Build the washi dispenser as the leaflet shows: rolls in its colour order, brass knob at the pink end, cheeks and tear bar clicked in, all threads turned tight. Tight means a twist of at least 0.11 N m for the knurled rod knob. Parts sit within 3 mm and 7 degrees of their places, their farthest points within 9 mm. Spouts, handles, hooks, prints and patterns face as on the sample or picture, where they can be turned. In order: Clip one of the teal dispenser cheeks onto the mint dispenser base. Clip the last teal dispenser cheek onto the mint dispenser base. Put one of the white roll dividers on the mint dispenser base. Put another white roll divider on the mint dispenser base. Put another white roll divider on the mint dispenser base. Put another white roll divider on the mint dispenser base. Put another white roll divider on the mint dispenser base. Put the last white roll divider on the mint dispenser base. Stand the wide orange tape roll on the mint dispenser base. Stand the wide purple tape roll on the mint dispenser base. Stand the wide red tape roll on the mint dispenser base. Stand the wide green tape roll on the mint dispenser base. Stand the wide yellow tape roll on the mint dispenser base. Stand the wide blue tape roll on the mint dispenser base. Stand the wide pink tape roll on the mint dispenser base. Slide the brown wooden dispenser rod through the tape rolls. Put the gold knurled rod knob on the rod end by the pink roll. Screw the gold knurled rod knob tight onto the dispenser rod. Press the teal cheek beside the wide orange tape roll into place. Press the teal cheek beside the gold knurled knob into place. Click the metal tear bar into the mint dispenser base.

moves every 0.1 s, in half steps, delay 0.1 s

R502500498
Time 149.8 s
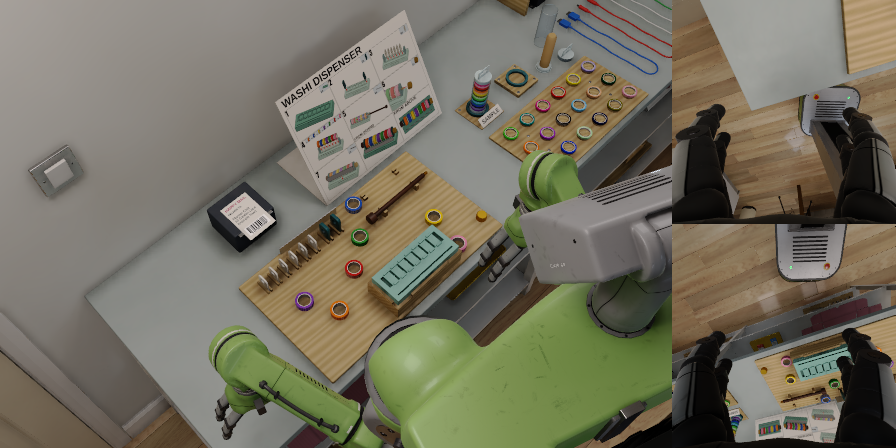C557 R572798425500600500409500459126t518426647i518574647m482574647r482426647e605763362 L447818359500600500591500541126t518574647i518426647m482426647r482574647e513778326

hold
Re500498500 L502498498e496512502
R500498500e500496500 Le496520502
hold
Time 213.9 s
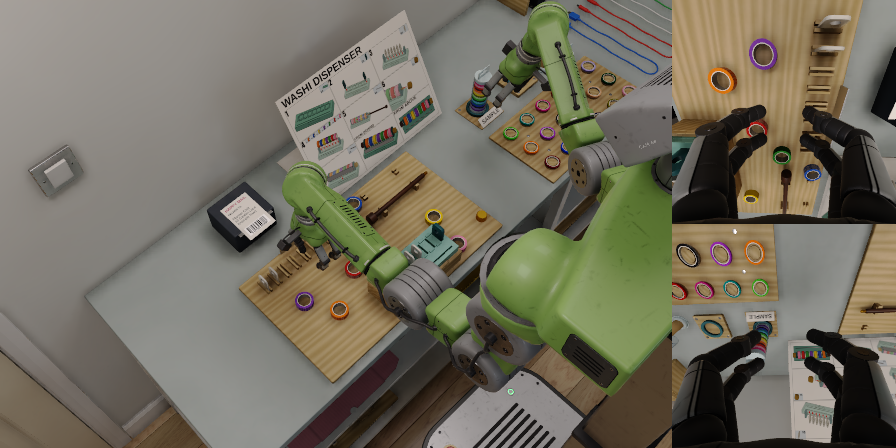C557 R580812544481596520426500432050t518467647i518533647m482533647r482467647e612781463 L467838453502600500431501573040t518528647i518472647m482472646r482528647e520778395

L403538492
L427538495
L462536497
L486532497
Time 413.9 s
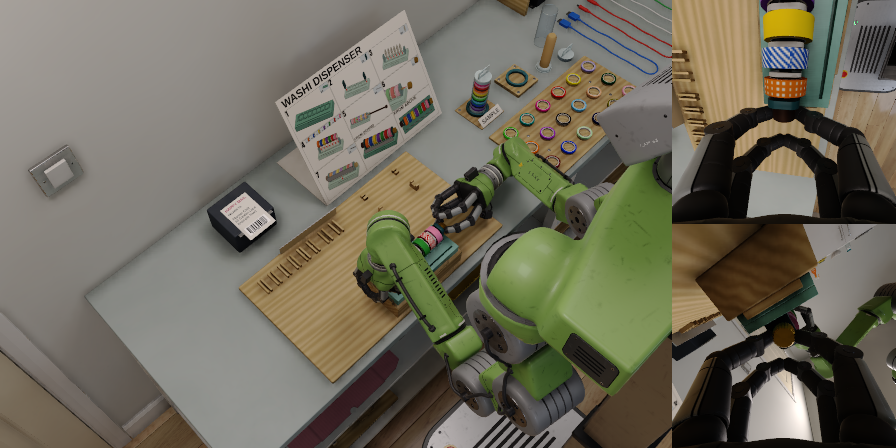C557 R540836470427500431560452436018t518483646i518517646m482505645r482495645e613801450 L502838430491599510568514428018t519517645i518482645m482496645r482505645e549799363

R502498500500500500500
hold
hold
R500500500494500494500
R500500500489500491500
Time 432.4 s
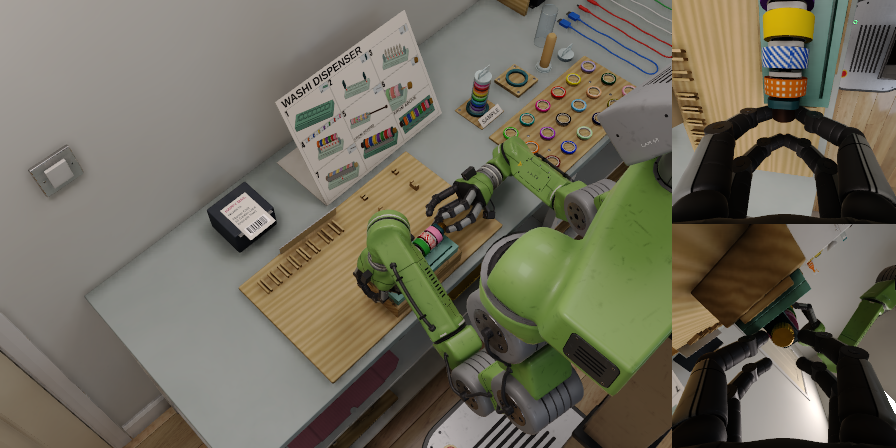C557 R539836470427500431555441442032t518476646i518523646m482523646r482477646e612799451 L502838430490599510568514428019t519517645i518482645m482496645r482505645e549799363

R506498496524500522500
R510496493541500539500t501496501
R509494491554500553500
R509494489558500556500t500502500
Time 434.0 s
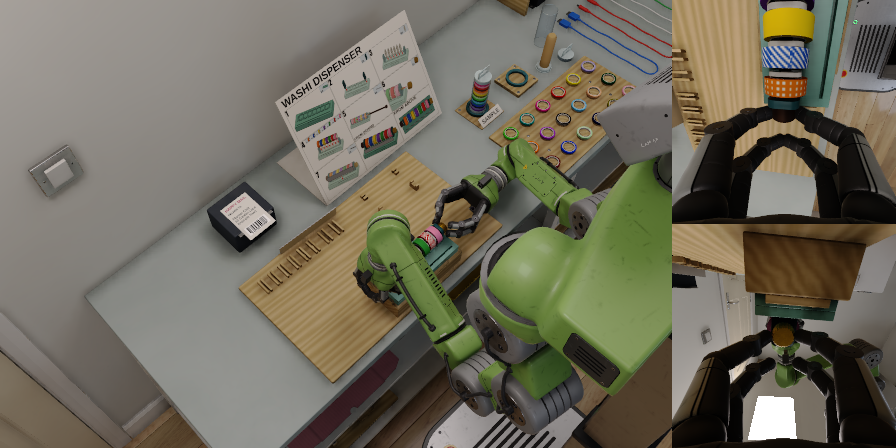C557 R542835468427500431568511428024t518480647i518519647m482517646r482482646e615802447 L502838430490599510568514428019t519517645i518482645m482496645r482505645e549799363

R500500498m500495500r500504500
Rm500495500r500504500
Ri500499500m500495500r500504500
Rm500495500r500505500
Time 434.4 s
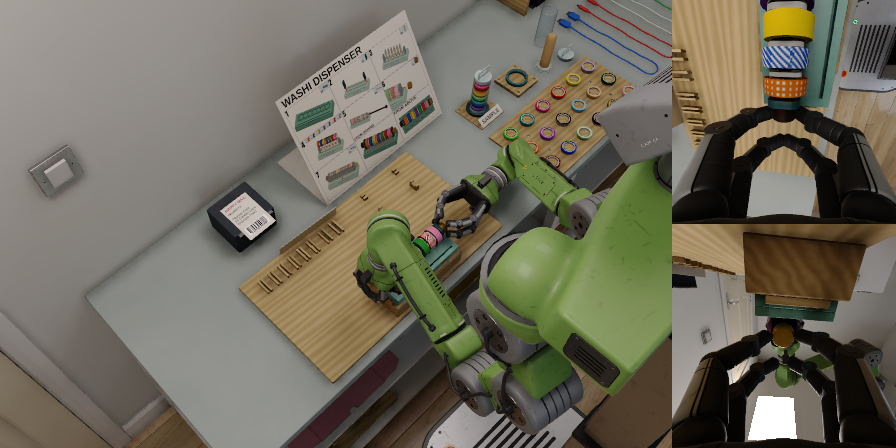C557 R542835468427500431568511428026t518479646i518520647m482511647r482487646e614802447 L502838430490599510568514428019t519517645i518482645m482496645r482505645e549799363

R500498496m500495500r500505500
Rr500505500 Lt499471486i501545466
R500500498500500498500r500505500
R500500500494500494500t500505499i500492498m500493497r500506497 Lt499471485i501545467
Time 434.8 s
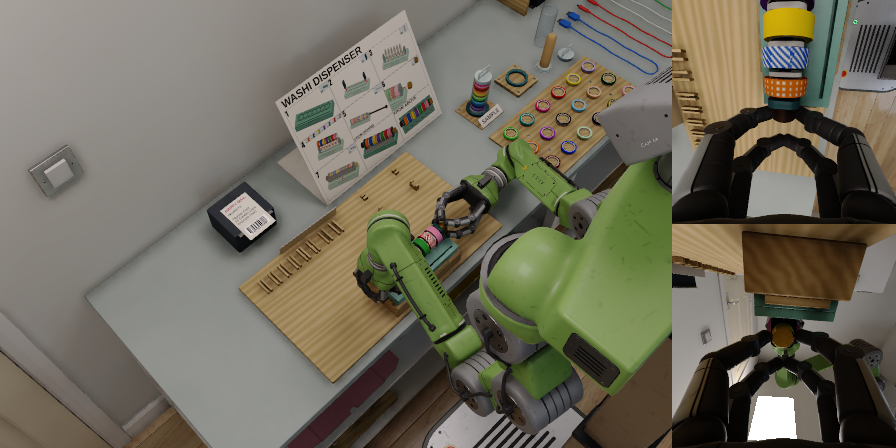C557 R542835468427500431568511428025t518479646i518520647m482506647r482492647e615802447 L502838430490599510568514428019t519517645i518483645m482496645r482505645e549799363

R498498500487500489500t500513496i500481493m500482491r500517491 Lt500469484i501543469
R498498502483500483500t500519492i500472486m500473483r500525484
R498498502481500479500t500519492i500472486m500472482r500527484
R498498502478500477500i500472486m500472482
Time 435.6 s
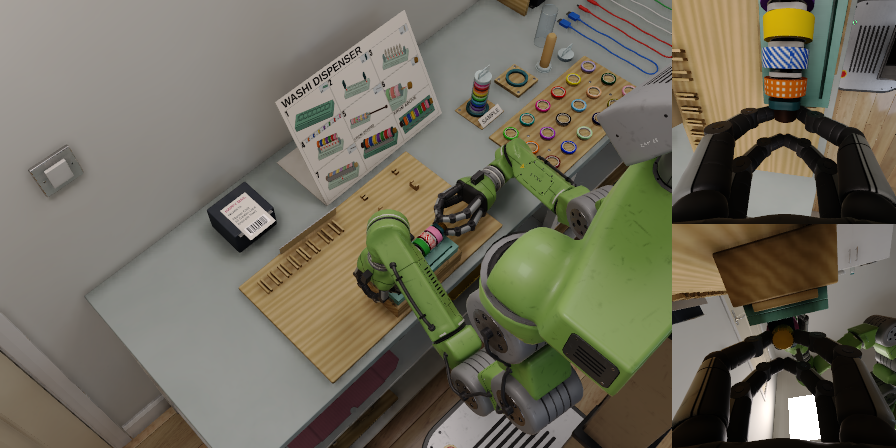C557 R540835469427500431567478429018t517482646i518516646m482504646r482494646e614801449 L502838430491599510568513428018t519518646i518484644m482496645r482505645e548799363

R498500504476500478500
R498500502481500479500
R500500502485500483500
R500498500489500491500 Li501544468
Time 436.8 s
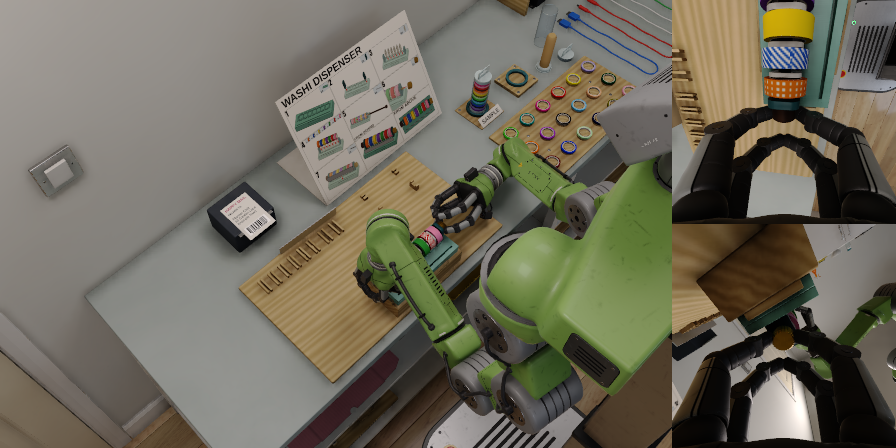C557 R540836470427500431560452436018t517482646i518516646m482504646r482494646e613800450 L502838430491599509568513428018t519517645i518482645m482496645r482505645e548799363

R500500502487500487500t502519491i498472486 Li501545467
R500500500487500487500i498472486 Li501545467
R500500500491500491500t501519491i498475487 Li501544468
Ri498475488 Li501544468
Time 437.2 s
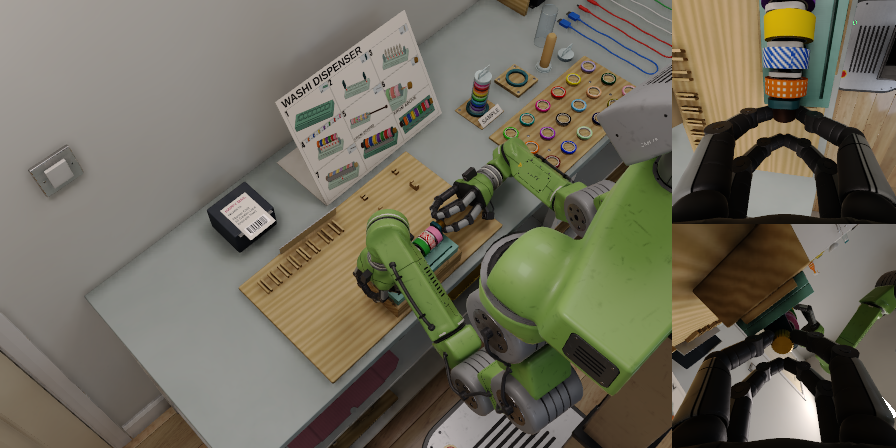C557 R539836470427500431556442441015t519483645i518514646m482504646r482494646e613800451 L502838431491599510568513428018t519517646i518483645m482496645r482505645e548799363

R502498500t500518492i498475488 Li501544468
Ri498475488 Li501544468
Ri498475488 Li502544468
Ri498475488 Li502544468
Rt500514495i498481492m500478488r500521489 Li502544468
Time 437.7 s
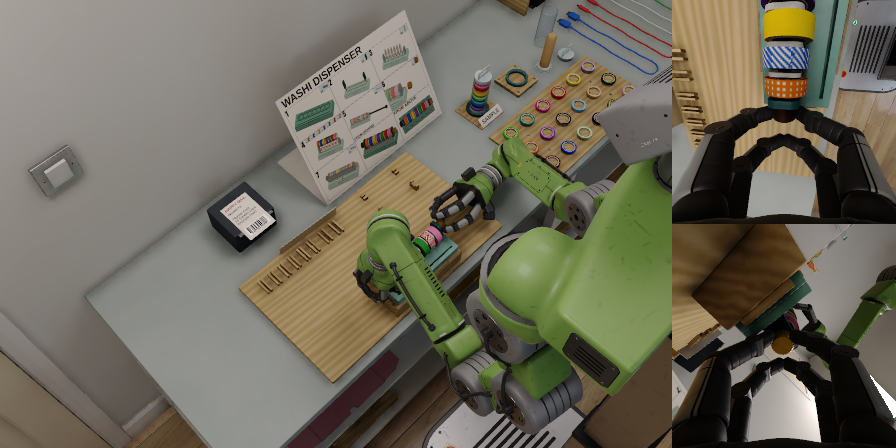C557 R539836470427500431555440442014t519484645i518514646m482504646r482494646e612800451 L502838430491599510568513428018t519517646i518483645m482496645r482505645e548799363

Rt500505499i499493498m500492497r500508497 Li502544468
Rt500499500i500501500m500501500r500499500 Li502544468
Lt499470484i502544468
Rt500499499i500501499m500501499r500499499 Li502544468
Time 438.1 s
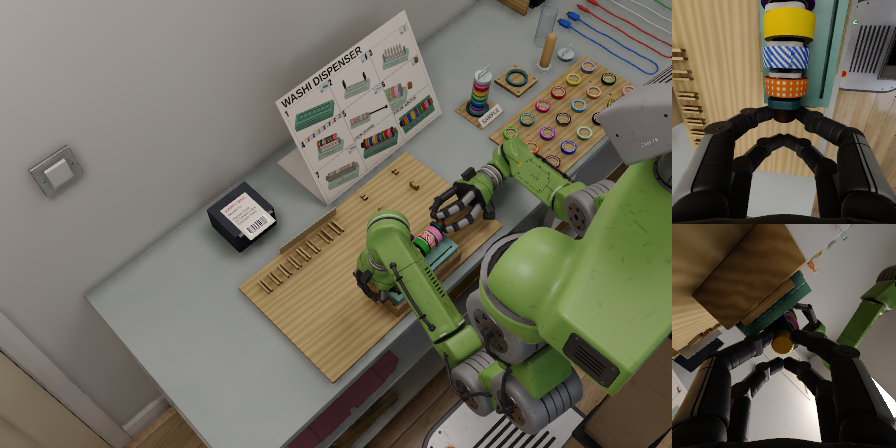C557 R539836470427500431555440442018t519482646i518516646m482506647r482492646e613800451 L502838430491599510568514428018t519517646i518483645m482496645r482505645e548799363

Rt500498499i500502499m500502499r500498499 Li502544468
Rt500494500i500505500m500507500r500493500 Li502544468
Rt500491500i500508500m500514500r500486500 Li502544468
Rt500490501i500508501m500515501r500487501 Li502544469
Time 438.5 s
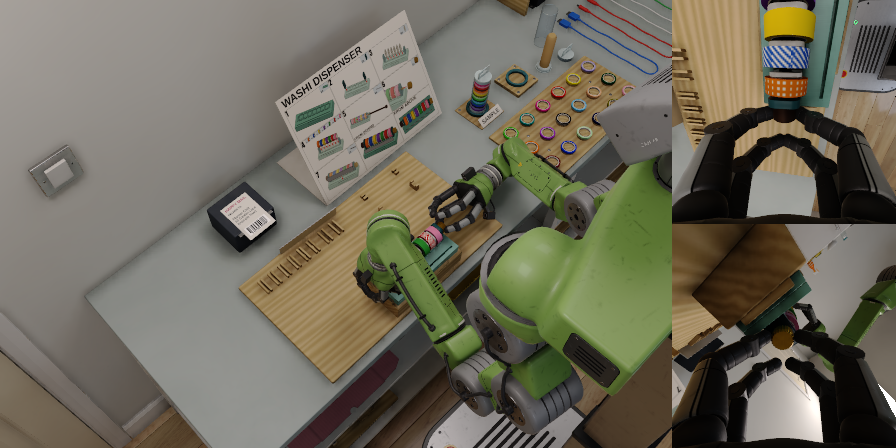C557 R539836470427500431555440442026t519478645i518520646m482510646r482488646e613800451 L502838430490599510568514428018t518517646i518483645m482496645r482505645e549799363

Rt500490502i500504501 Li502544469
Rt500489502i500500501 Li502544469
Rt500489502i500498500m500502500 Li502544469
Rt500489502 Li502544469
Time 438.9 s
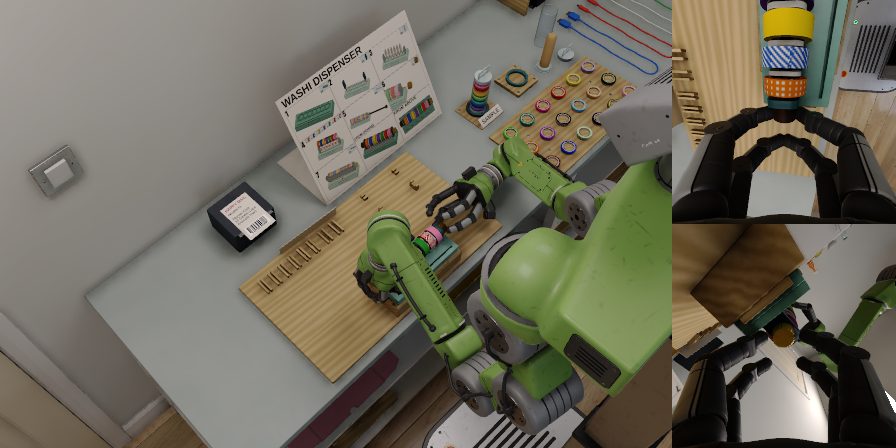C557 R540836470427500432555440442034t518475645i518525647m482523647r482477646e613799451 L502838430490599510568514428018t518517646i518483645m482496645r482505645e549799363

Rt500489502 Li502544469
R502502498502500502500t500489502 Li502544469
R504500498513500511500t501488502 Li502544469
R506498498524500522500 Li501544469
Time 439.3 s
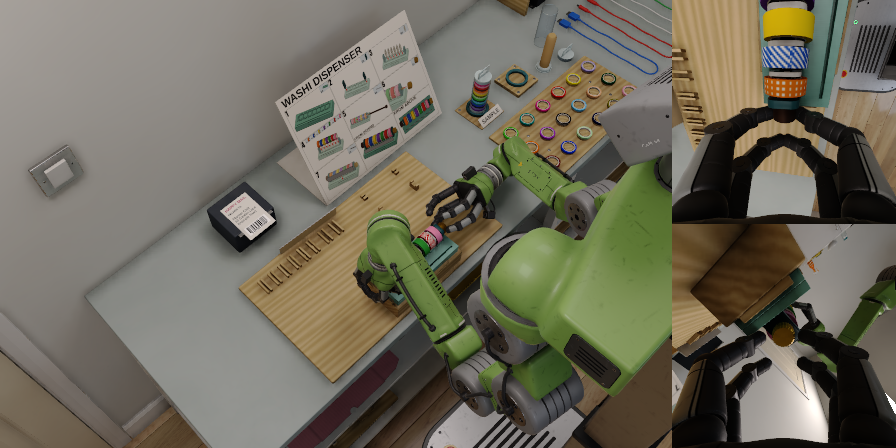C557 R540835470427500432556442441036t518472646i518524647m482523647r482477646e613799451 L502838430490599510568514428018t518517646i518483645m482496645r482505645e548799363

R508498495534500532500 Li501544469
R507498491541500539500 Li501544469
R507496489545500543500t500502500 Li501544469
R507496489545500543500t500509499 Li501544469
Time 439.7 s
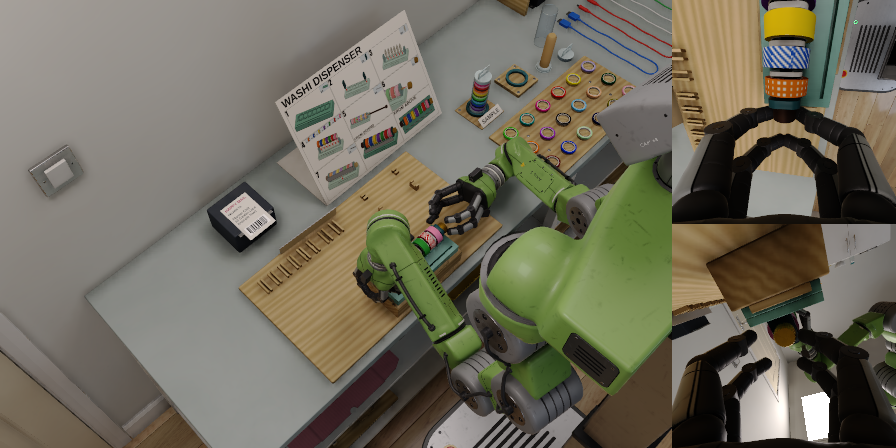C557 R541835469427500432566473430045t519462648i518524647m482523647r482477646e614801449 L501838430491599510568514428018t518517646i518483645m482496645r482505645e548799363

R507498491539500537500t500511499 Li501544469
R505500492532500530500t500509499
R504500496519500517500t500506500
R502500496
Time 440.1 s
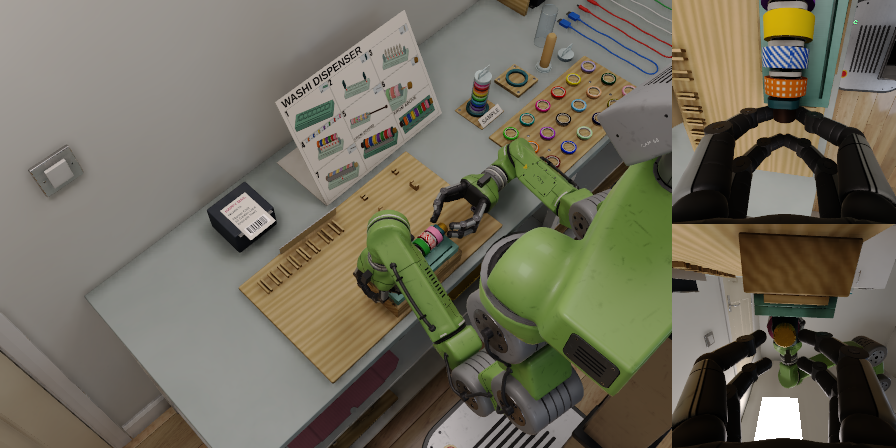C557 R542835468427500432568509427034t519474647i518524647m482523647r482477646e615802447 L502838430490599510568514428018t518517646i518483645m482496645r482505645e549799363

hold
hold
hold
R504498502 Lt500484494i501525488m500525486r500475486
R506498506 Lt501500500i500501500m500501500r500499500
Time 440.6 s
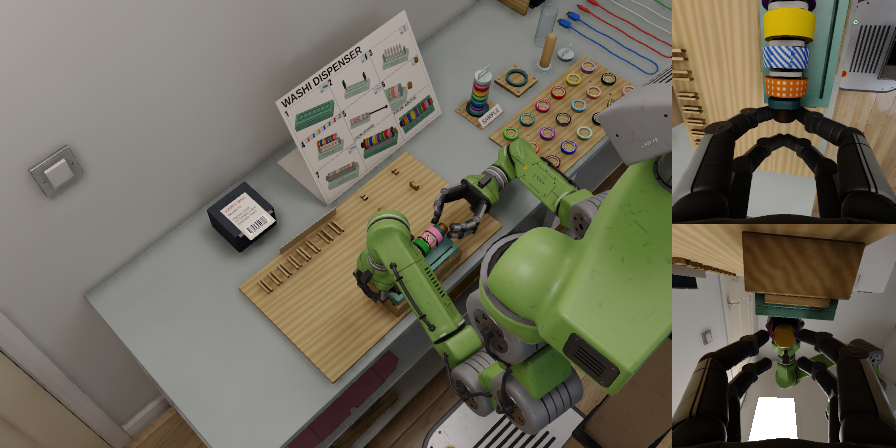C557 R542835468427500432568510428031t519477647i518524647m482523647r482477646e615802446 L502838430490599510568514428019t518517646i518483645m482496645r482505645e549799363

R513498511 Lt500501500i500499500m500499500r500501500
R517500513 Lt500501499i500499500m500499499r500501499
R515496511506500496500 Lt500501500i500499500m500499499r500501499
R506492504515502487500 Lt500502500i500498500m500499500r500501500
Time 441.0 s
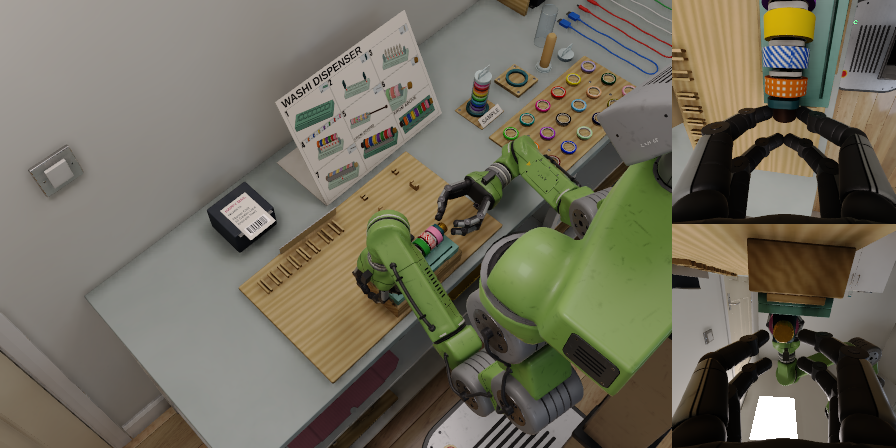C557 R545835470427501432568510427031t519477647i518524647m482523647r482477646e615802448 L502838430490599510568514428024t518520646i518480645m482493646r482508646e549799363

R500488498524504476500 Lt500507500i500493500m500490500r500510500
R498486494532504468500 L500496498i500493501m500485501r500514501
R497482492538506463500 L500484498t500503501i500496501m500486501r500513501
R495480492541508459500 L502470498t500499501i500500501
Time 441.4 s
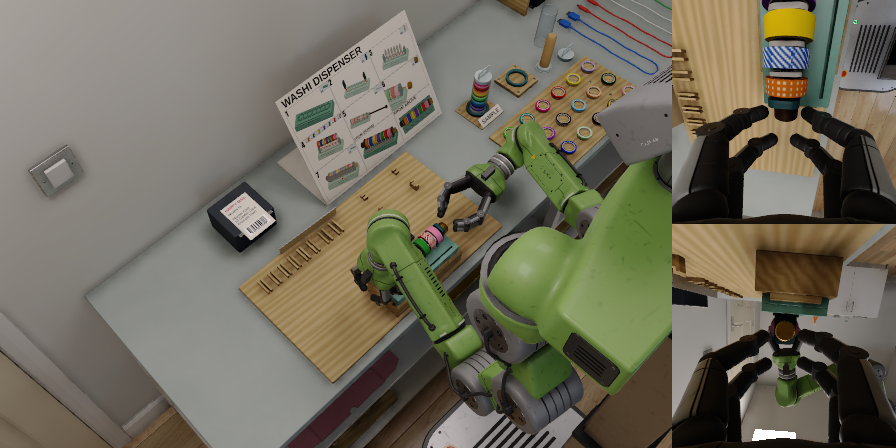C557 R545833471428527436568511428031t519477647i518524647m482523647r482477646e617802442 L502838430490599510568514428036t518527646i518474646m482482646r482518646e548799363

R493482492541508459500 L506460502t500497500i500503500
R493482490541506457500 L509458507
R493482490541506457500 L513470513r500501500
R493482492543506457500 L515486513t500499500
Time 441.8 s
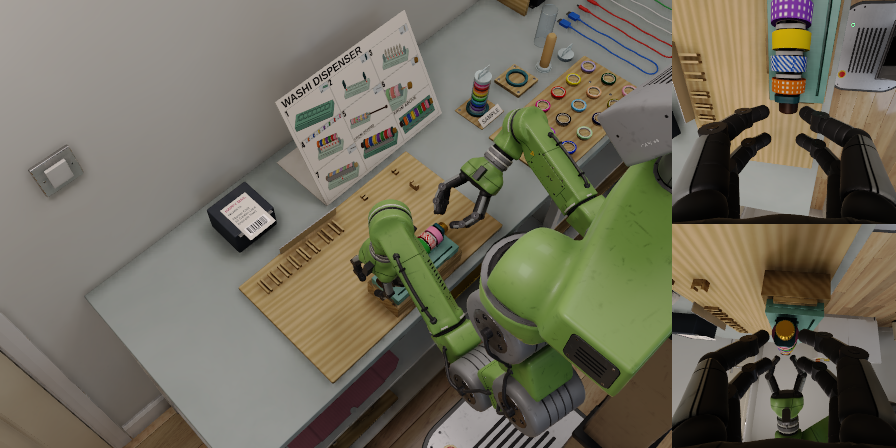C557 R544831469439564453568512427031t519477647i518524647m482523647r482477646e620800433 L503830431490599510568514428032t518524646i518476646m482477647r482523647e548797365

R493484492543506457500 L513494509
R491484491543508459500
R491484489543508457500
R491486489541508459500
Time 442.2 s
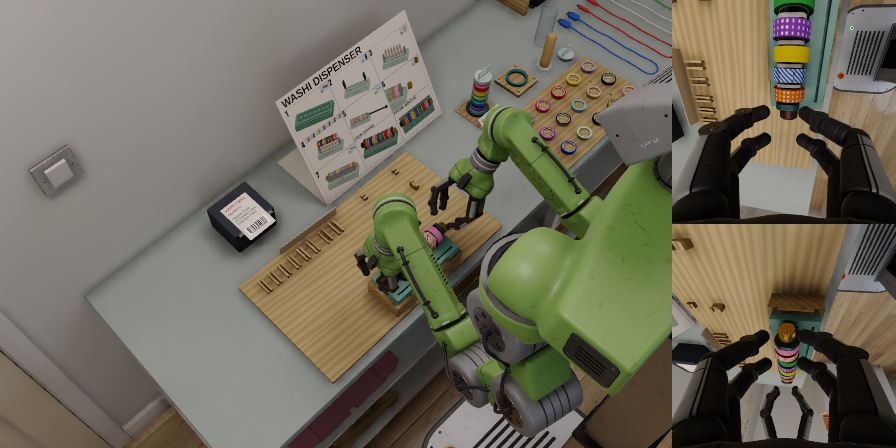C557 R542828469461590480568513427031t519477647i518524647m482523647r482477646e619798431 L505829433490599510568514428031t518523646i518476646m482477647r482523647e547796366

R491490491537506461500
R493496492534504466500
R496502494524504476500
R498508494515502487500
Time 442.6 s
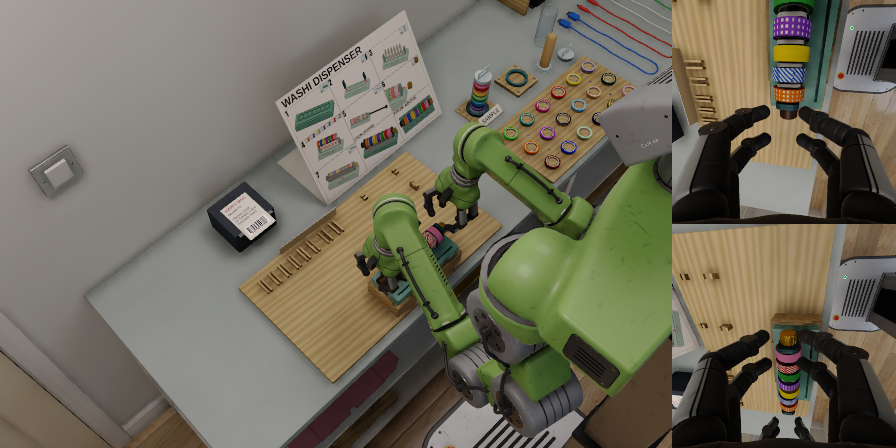C557 R541827468486599506568514428031t519477647i518524647m482523647r482477646e614796432 L504829433490599510568514428031t518523646i518476646m482477647r482523647e547796366

R502508496
R502502498502500498500
R502500500
hold
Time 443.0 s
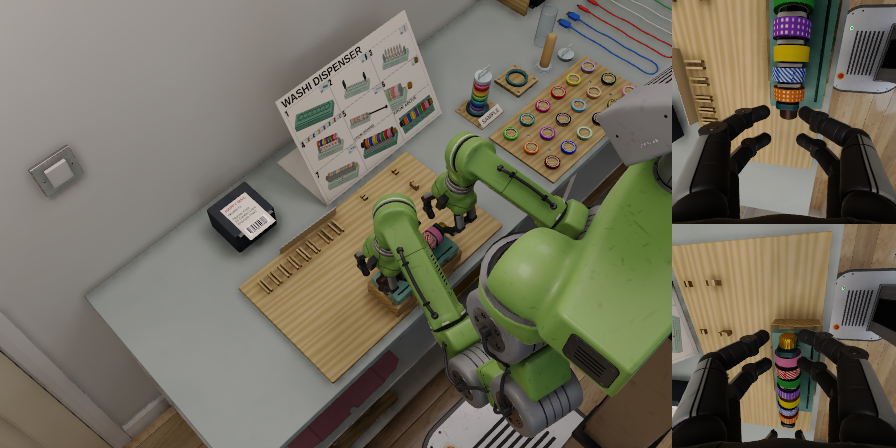C557 R541828468490599510568514428031t519477647i518524647m482523647r482477646e612796432 L505829433490599510568514428031t518523646i518476646m482477647r482523647e547796366

hold
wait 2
Rt500504500i500497500m500497500r500503500 Lt500498500i500502500m500503500r500497500
Rt500506500i500495500m500495500r500505500 Lt500496500i500504500m500506500r500495500
R502500498t500506500i500495500m500495500 L502500498t500496500i500504500r500495500
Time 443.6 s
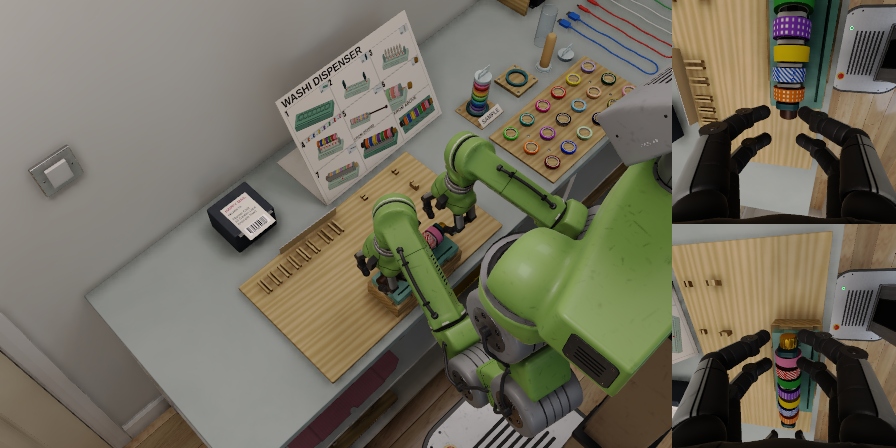C557 R541829468490599510568514428028t519479647i518522647m482522647r482478647e612795432 L504829433491599510568514428029t518522646i518477646m482478647r482522647e547796366

Rt500506500i500495500m500495500r500505500 Lt500496500i500504500m500506500r500495500
R502500500t500506500i500495500m500495500r500505500 Lt500496500i500504500m500506500r500495500
Rt500506500i500495500m500495500r500505500 Lt500496500i500504500m500506500r500495500
Rt500506500i500495500m500495500r500505500 Lt500496501i500504501m500506500r500494500
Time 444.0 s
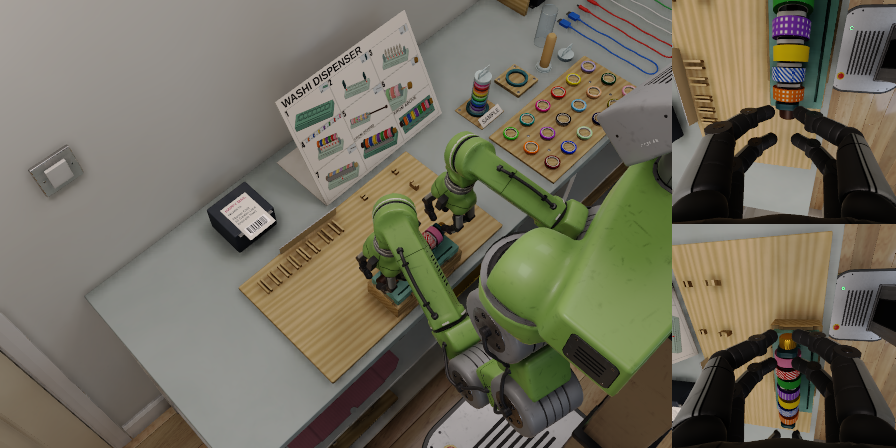C557 R541829468490599510568514428013t519487647i518516647m482516647r482484647e612796432 L505829433490599510568514428018t518517646i518482646m482486647r482516647e547796365

Rt500506500i500495500m500495500r500505500 Lt500496501i500504501m500506500r500494500
Rt500506500i500495500m500495500r500505500 Lt500495500i500505500m500506500r500494500
Ri500494500m500494500r500505500 Lt500494500i500506500m500506500r500494500
Ri500494500m500494500r500505500 Lt500494500i500506500r500494500
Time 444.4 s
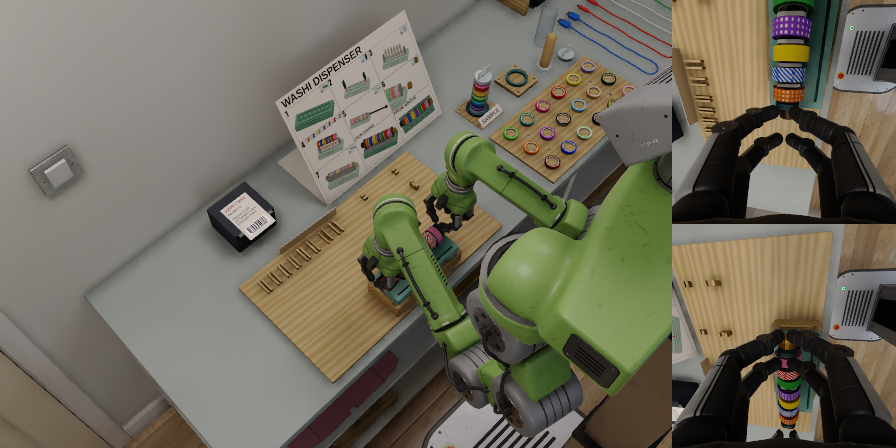C557 R541829468490599510568514428000t519494647i518510647m482510647r482490647e612796432 L505829433490599510568514428007t518511647i518487647m482492647r482509647e547796365

Ri500494500m500495500r500505500 Lt500494500i500506500
Rt500510495i500486493m500487493r500513494 Lt500498499i500502499m500503499r500497499
Rt500505498i500495497m500495497r500504498 Lt500490495i500515493m500516492r500483492
Rt500504498m500496498r500504498 Lt500479488i500530482m500531481r500469481
Rt500504498i500494497m500495498r500505498 Lt500474484i500536475m500537473r500462473
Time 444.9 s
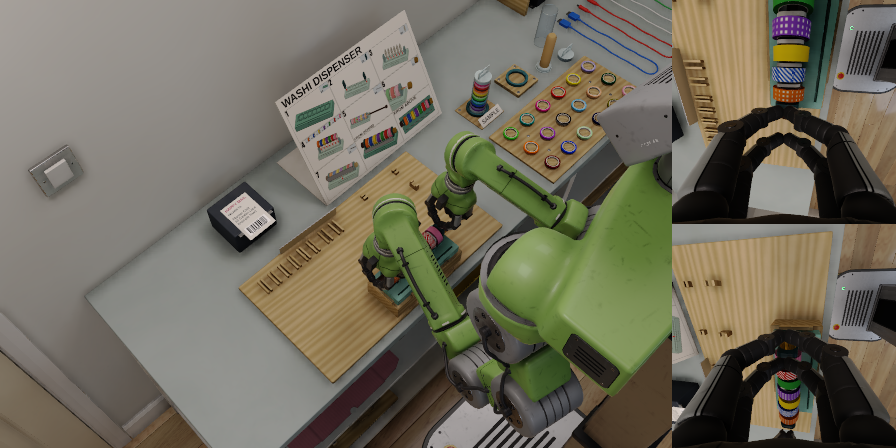C557 R541829468490599510568514428000t519495647i518508647m482506646r482493647e612796432 L505829433491599510568514428000t518505646i518494646m482495647r482505647e547796365

Ri500494498m500495498r500505498 Lt500482490i500527484m500528482r500472482
Lt500490494i500517491m500519489r500482489
Rt500503498r500504498 Lt500497497i500507496m500508495r500492495
Lt500500499i500502499m500504498r500497498
Ri500495497 Lm500503498
Rm500496498 Lt500499499i500502499r500496498
hold
R502500498 L500500500
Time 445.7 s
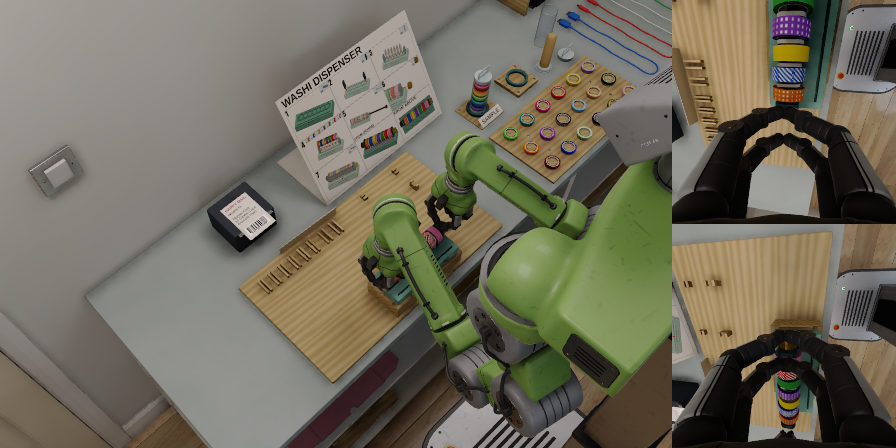C557 R541829468490599510568514428000t519495646i518507646m482506646r482493646e612796432 L505829433491599510568514428000t518506646i518493646m482494646r482506646e547796365

Ri500495498
L502502498m500504498
R502500498 Lt500498499
Rt500503498i500496498
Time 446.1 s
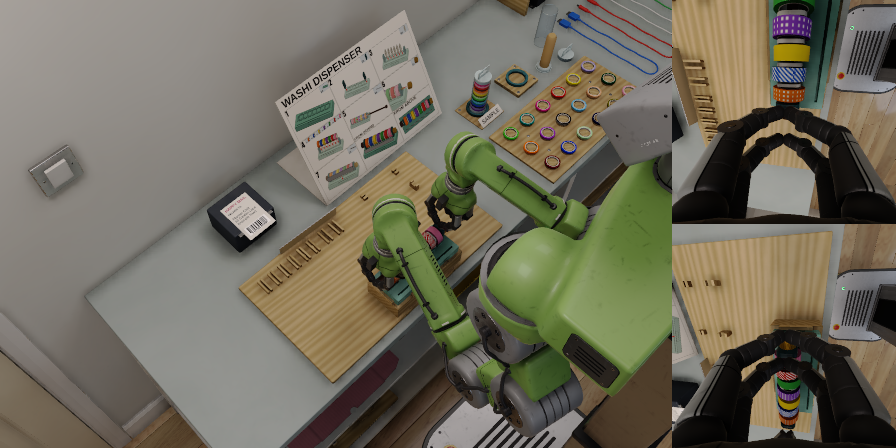C557 R541829468490599510568514428000t519495646i518508646m482506646r482493646e612796432 L504830433490599510568514428000t518507645i518493646m482493646r482506646e547796366

R502502500 L502500500i500503499
Rt500502499 L502502500r500497498
L502502500
R502500498 L502506500
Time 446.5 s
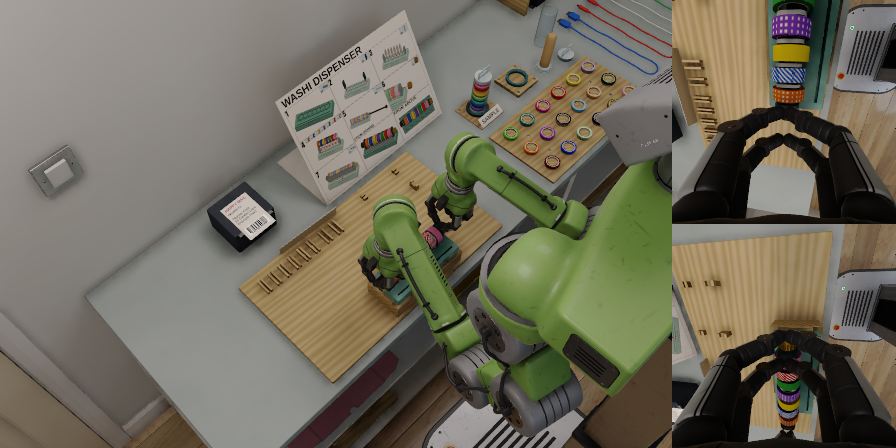C557 R541829468490599510568514428000t519495646i518508646m482506646r482493646e612796432 L505830433491599510568514428000t518506645i518493646m482494646r482506646e547796365

L502510498
Rr500503498 L502514498
R502502498 L502518498t500487493i500521488m500521487r500479487
L500522498500500500500t500475484i500537472m500537471r500463471
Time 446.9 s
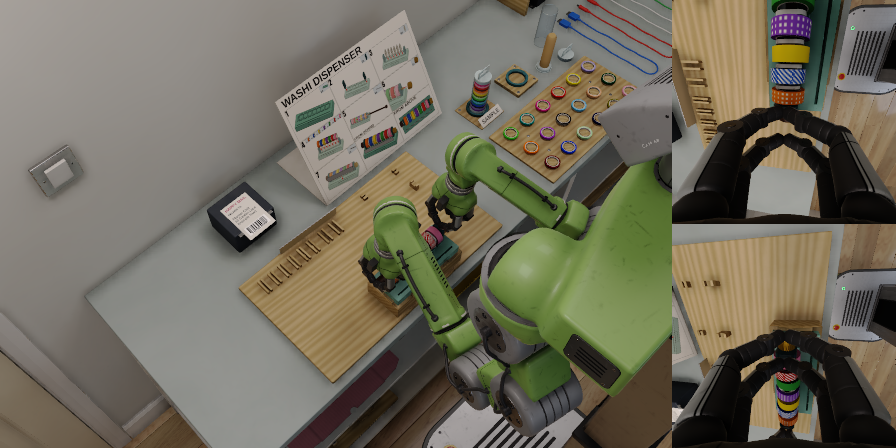C557 R541829467490599510568514428000t519495646i518508646m482506646r482493646e613796432 L505831433490599510568514428000t518505644i518493646m482494646r482506646e547797365

R500502500 L500526498t500469478i500544462m500544461r500456461
R498506502 L500528498r500456463
R498514502 L500532498t500507504i500497503m500496503r500504503
R498516502 L500538498t500504504i500500503m500499503r500501503
